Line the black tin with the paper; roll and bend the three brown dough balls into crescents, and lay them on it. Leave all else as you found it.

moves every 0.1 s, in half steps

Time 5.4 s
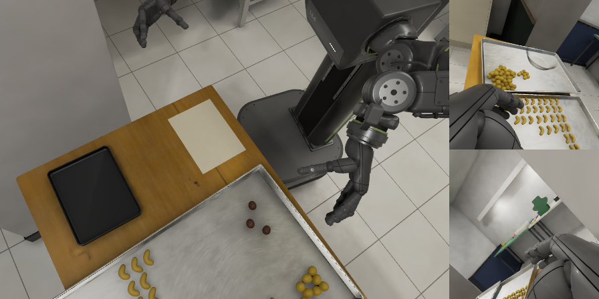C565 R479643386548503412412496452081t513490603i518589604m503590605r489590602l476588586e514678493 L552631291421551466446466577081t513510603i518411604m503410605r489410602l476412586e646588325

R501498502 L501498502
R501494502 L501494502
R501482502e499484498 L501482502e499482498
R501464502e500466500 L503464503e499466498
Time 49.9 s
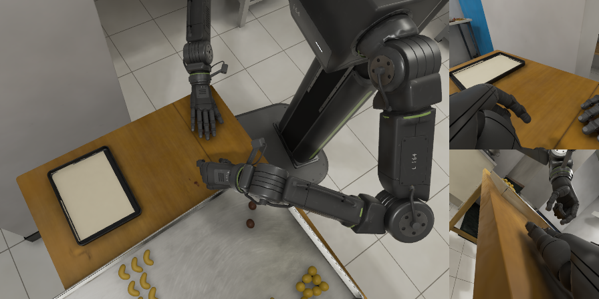C565 R507716370506590457512456411025t547587563i522621581m504629586r485622582l466603572e502663479 L510691327495584555599498512021t517484605i518438605m505463561r492466555l482467549e609661291

R501496514m500500499
Rm500500499
Rm500500499
R500500503m500500498
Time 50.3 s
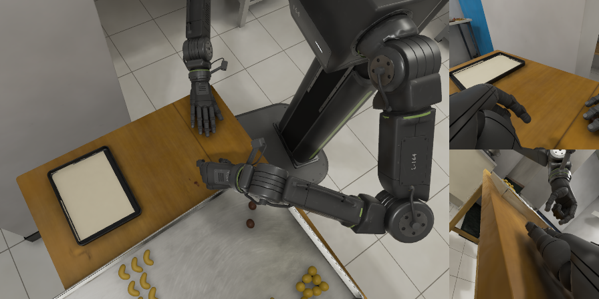C565 R507716371506590457512456411025t547587563i522621581m504629586r485622582l466603572e502662480 L510691327495584555599498512021t517484605i518438605m505463561r492466555l482467549e609661291

Rm500500497
Rm499501496
Rm499502495
R501500498m500500501
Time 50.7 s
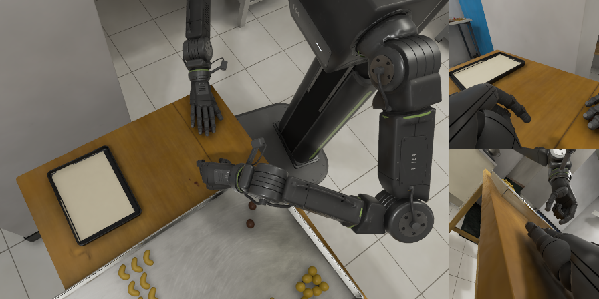C565 R507716371506590457512457411026t547587563i523621581m503630582r485622582l466603572e502662480 L510691327495584555599498512021t517484605i518438605m505463561r492466555l482467549e609661291

R503504484m501501501
R506508468m501499502
R509510444i500499501m500499502
R513510427
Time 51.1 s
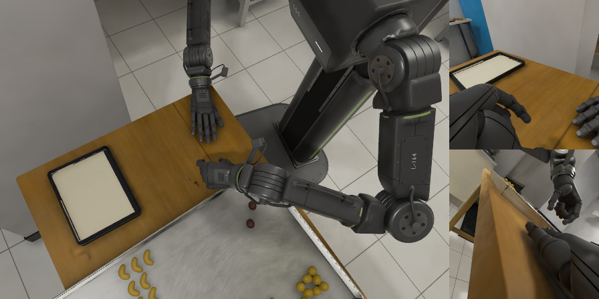C565 R508717365506590457512456411026t547587563i523621581m504630585r485622581l466603572e503665476 L510691327495584554599498512021t517484605i518438605m505463561r492466555l482467549e609661291

R511506427r500499501
R509504444
R503502484m500498501r500499501
R499500520
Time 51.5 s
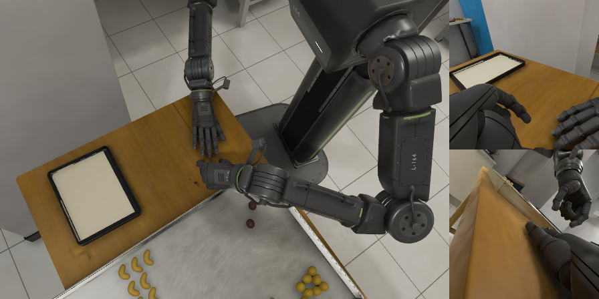C565 R509718357506590457512456411025t547587563i523620581m504629585r485622582l466603572e504670467 L510691327495584555599498512021t517484605i518438605m505463561r492466555l482467549e609661291

R493498557i499500501
R490494579m500499501
R490494579
R493494566
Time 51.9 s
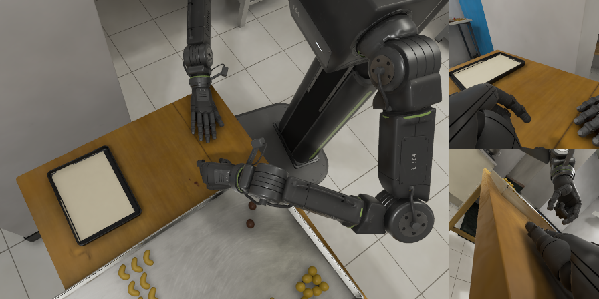C565 R507717368506590457512456411025t547587563i522622580m504628586r485622581l466603572e503665476 L510691327495584555599498512021t517484605i518438605m505463561r492466555l482467549e609661291

R496490541i500498502m500501500
R499482523
R500466516
R498450517
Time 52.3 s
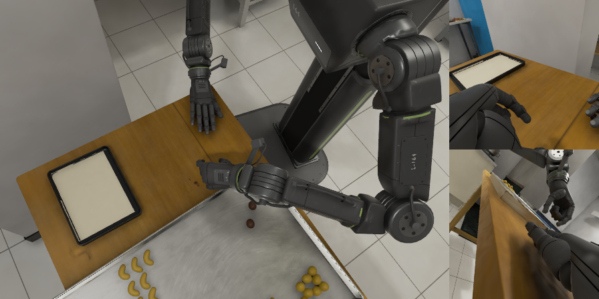C565 R506713373506590457512457411025t547587563i522620582m504629586r485621582l466603572e502661482 L510691327495584555599498512021t517484605i518438605m505463561r492466555l482467549e609661291

R499440526i500501499m500500499
R499440528m500501499
R499458523m500500499
Rm500499500r500501500
